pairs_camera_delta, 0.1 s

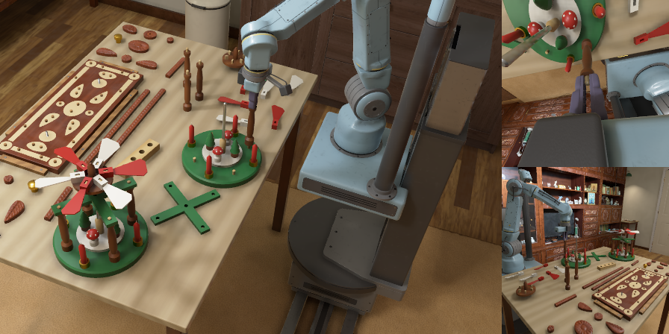R 5 -169 1593, -8 72 69, 35 -63 70, 6. Base. Camera 1163, 8 -72 -69

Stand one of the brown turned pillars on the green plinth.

position x=+0 y=+4 z=+4 rotation rx=+0.1 ry=+0.0 rz=+0.0 grip=-6 | base forward=+0 left=+0 turn_left=+0.0
